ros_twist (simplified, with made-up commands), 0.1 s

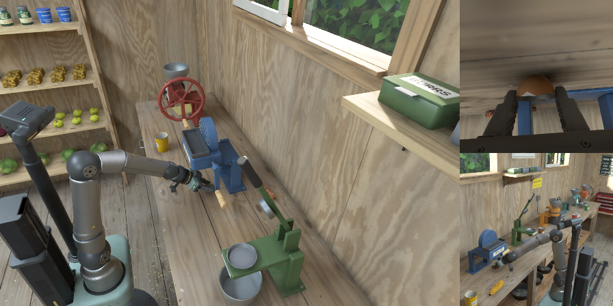R 549 174 878, 77 0 -64, 0 100 0, 43. Camera 296 -800 1797, 28 76 -59, 94 -34 0

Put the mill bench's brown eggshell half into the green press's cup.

twist: {linear: {x: -0.098, y: -0.092, z: 0.049}, angular: {x: 0.00, y: 0.00, z: 0.00}}
gripper: {position: 0.040}
